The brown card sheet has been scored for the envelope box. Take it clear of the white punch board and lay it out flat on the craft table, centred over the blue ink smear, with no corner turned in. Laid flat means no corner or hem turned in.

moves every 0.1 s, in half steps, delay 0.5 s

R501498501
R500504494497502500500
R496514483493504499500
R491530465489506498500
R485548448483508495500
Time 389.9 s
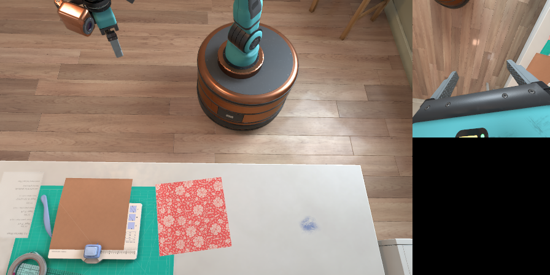C567 R433662399500600500543500410110

R483564430477512495500
R478576417470514494500
R476580410469516493500
R475582406467516494500
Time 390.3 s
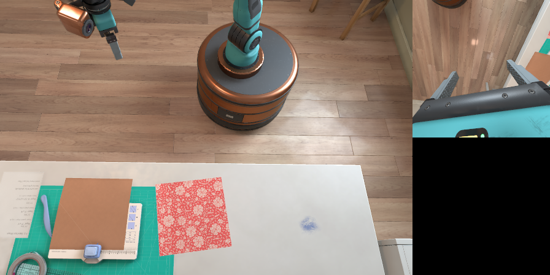C567 R433663396500600498541498409110

R475582406467518494500
R476582405467518494500
R478580406467516494500
R476582405467516494500
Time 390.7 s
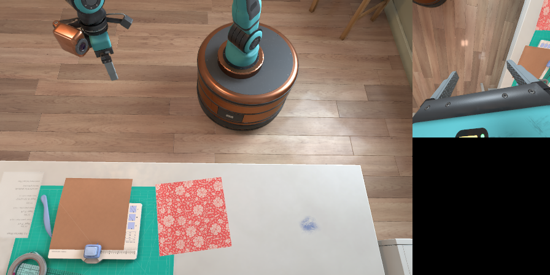C567 R429676383503599483534483408110

R475580406467516494500
R475582406466518493500
R476580408466518493500
R476580408467518494500
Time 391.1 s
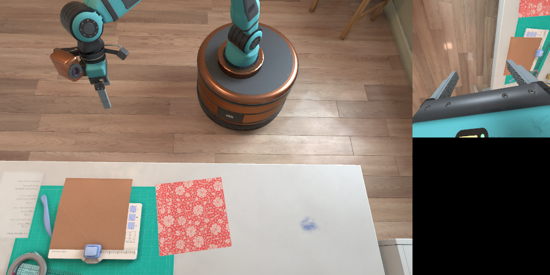C567 R425691366504593464523464410110

R479574413470516494500
R481566423473514494500
R485552440477510495500
R491534457483508498500
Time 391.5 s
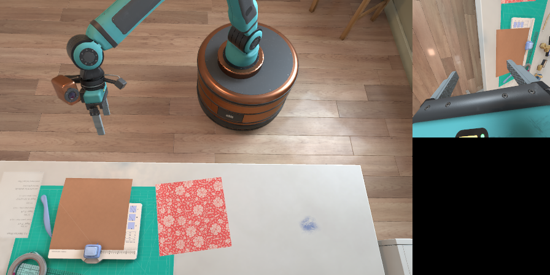C567 R420706348504584446512446417110

R495518473
R500506489494502500500
hold
hold
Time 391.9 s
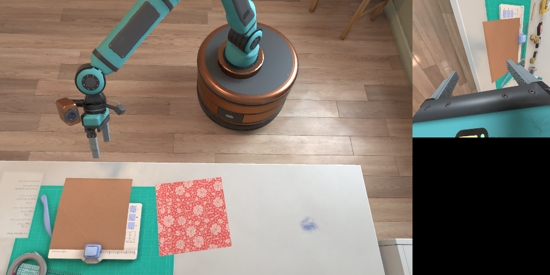C567 R416720333501573432502432427110

R500496503
hold
hold
hold
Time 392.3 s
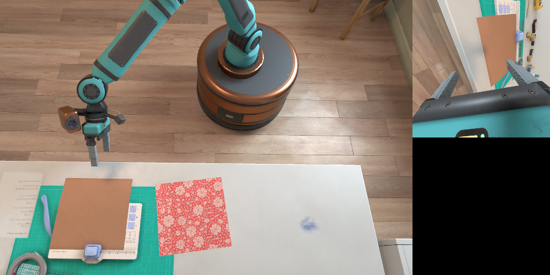C567 R415724328500569428500428431110

R502494504
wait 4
R498510493
R495528482
R492548468
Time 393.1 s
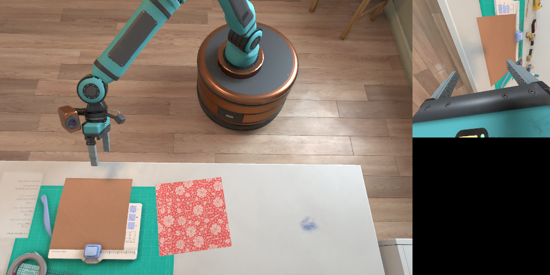C567 R415724328500569427500427431110

R488558459
R489560452
R492560449
R498548455
R500534465
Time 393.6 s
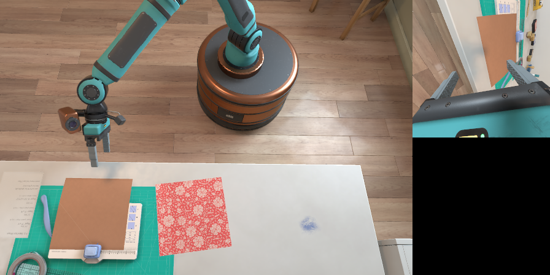C567 R415726327500569427500427431110

R499524480
R500522492
hold
R501506501
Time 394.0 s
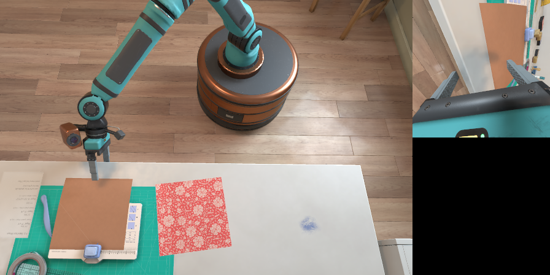C567 R413737318500569428500428431110

R500500503501500499500
hold
hold
hold
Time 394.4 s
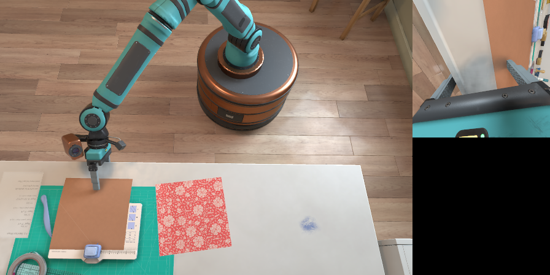C567 R413744313500569427500427431110

R500500506500502500500
R500498508
R501500520497500500500
R500504533494500500500
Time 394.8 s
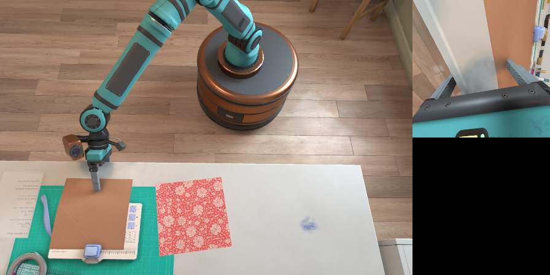C567 R413744313500569427499427431110

R501506552489500500500
R501510566486500501500
R502506575483500501500
R502506575482500499500
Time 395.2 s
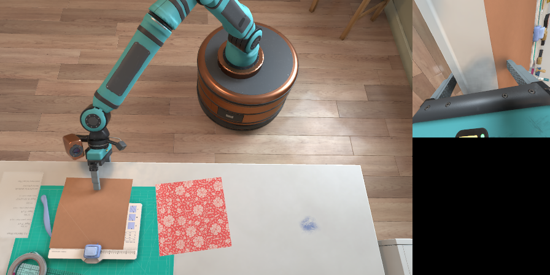C567 R413744314500568427499427432110

R503504562484500499500
R502502548490500499500
R501502528
hold
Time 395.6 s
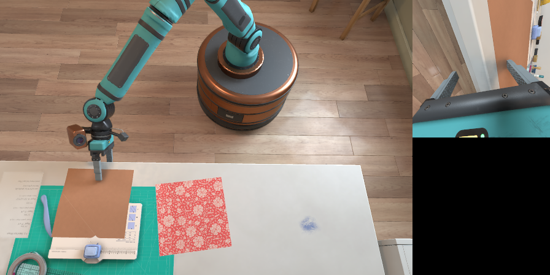C567 R413746323500562422499422438110

R502500504500500500500
hold
hold
hold
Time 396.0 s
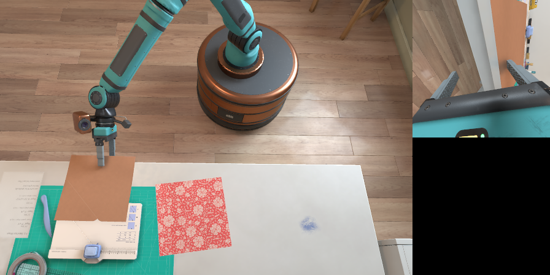C567 R413746333500555416499416445110

R500488500503500500495
R501474496503500500472
R501454490
R501448487503500500469
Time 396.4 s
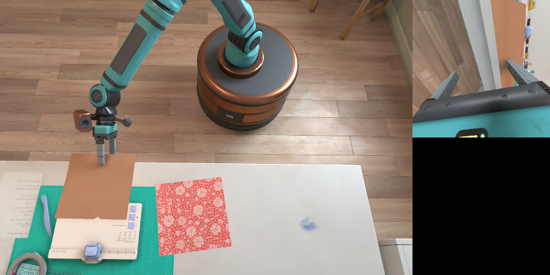C567 R413746334499554416499416446110

R500436479
R502432474500500500468
R502442472
R502450474500500500465
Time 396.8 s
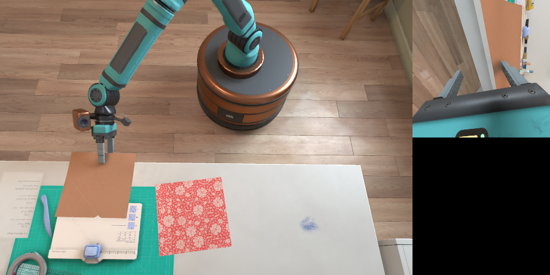C567 R413743333499554416499416446082

R501464482
R500474489
R500486494
hold
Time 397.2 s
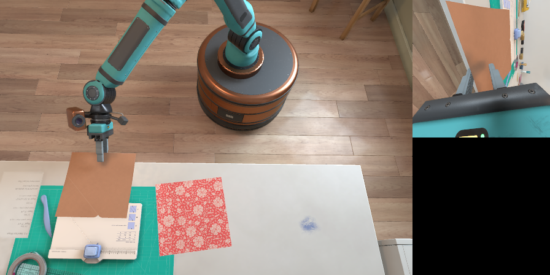C567 R413734329499555416499416445029

R501494501
hold
hold
hold
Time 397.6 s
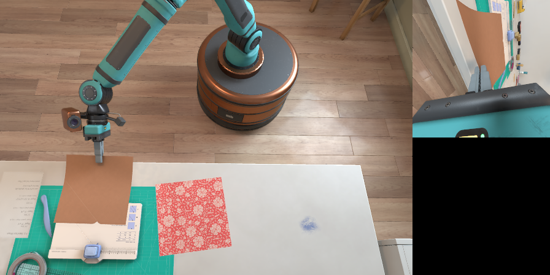C567 R413728325500555416499416445002

R500482497
R500462492
R501436484
R502416477
R503394470
R506380464499498501500
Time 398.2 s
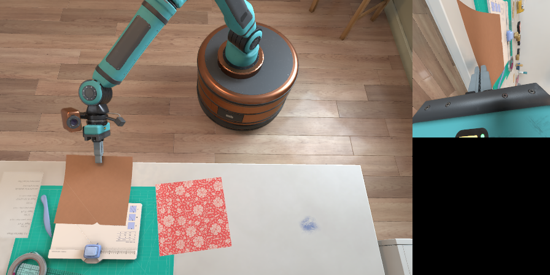C567 R413727325499555416499416445002

R507374460
R508374459
R512376457
R525380455
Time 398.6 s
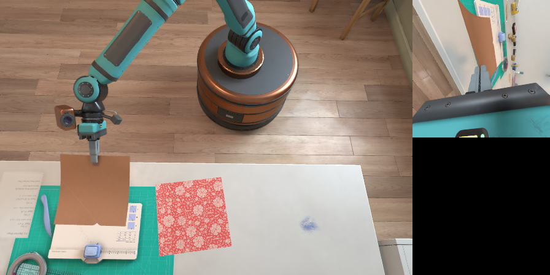C567 R413716322500555416499416445002

R555398458
R585420461
R609444470
R622460473
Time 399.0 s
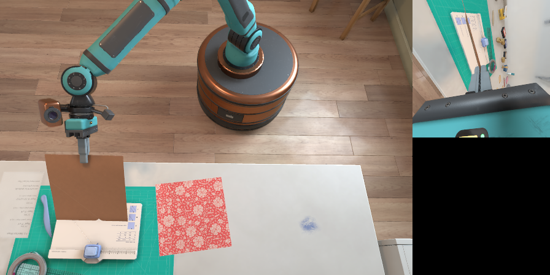C567 R414694314500555416500416445002

R627474480499498499500
R631482482
R629488483
R631488484
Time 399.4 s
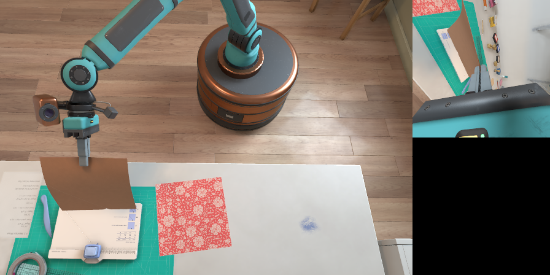C567 R424677306500555416500416445002

R631492487
R630492489
R630494489500498500500
R631496487
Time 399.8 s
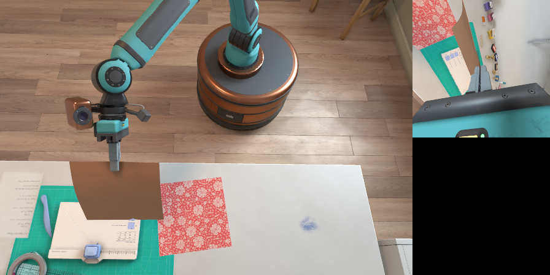C567 R447673302501554416500416446002

R631498487
R631498487
R630500486
R631500484
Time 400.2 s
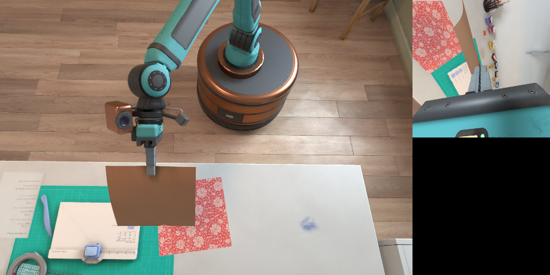C567 R471672299501554416500416446002

R632502483500498500500
R632504483
R631506482
R629506480
